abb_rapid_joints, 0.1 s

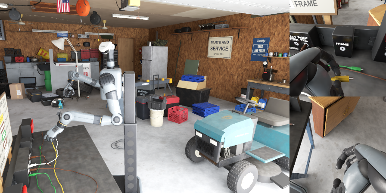R joints 16 57 -7 126 67 -100 49, 471 -256 1126, -41 21 -89, 91 -1 -43, 11, tips 17 27 107, 26 65 109, 6 44 75, -13 40 67. L joints -20 13 1 121 2 -64 67, 464 357 950, 32 -37 -87, -59 -80 13, 0, tips 16 -33 108, 25 -55 109, 6 -45 63, -14 -42 57. Torso joints 804. Base. Camera -84 1728 1597, -9 -97 -24, -100 9 1
T_ROB_R: MoveAbsJ [15.7,56.6,-7.4,126.2,67.0,-100.0,48.9], vmax, fine, tool0;
T_ROB_R: g_MoveTo 10.7;
T_ROB_R: Set_thumb [16.9,27.4,107.2];
T_ROB_R: Set_index [25.6,65.3,109.4];
T_ROB_R: Set_middle [5.6,43.9,74.7];
T_ROB_R: Set_ring [-13.1,40.5,66.5];
T_ROB_L: MoveAbsJ [-20.0,13.0,1.4,121.0,2.2,-63.9,66.7], vmax, fine, tool0;
T_ROB_L: g_MoveTo 0.4;
T_ROB_L: Set_thumb [16.3,-33.1,107.8];
T_ROB_L: Set_index [24.7,-55.2,109.0];
T_ROB_L: Set_middle [5.6,-44.7,63.4];
T_ROB_L: Set_ring [-13.5,-42.4,56.5];
Set_torso [803.6];
Set_base [0.0,0.0,0.0];

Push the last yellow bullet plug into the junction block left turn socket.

T_ROB_R: MoveAbsJ [15.7,56.6,-7.4,126.3,67.0,-100.1,49.0], vmax, fine, tool0;
T_ROB_R: Set_thumb [16.3,27.4,107.3];
T_ROB_R: Set_middle [5.6,44.1,74.6];
T_ROB_R: Set_ring [-13.2,40.5,66.4];
T_ROB_L: MoveAbsJ [-21.2,12.9,2.4,123.4,-2.1,-66.5,75.4], vmax, fine, tool0;
T_ROB_L: g_MoveTo 0.2;
T_ROB_L: Set_thumb [18.3,-41.5,104.4];
T_ROB_L: Set_index [23.7,-47.7,104.5];
T_ROB_L: Set_middle [5.6,-44.8,63.2];
T_ROB_L: Set_ring [-13.3,-42.0,56.7];
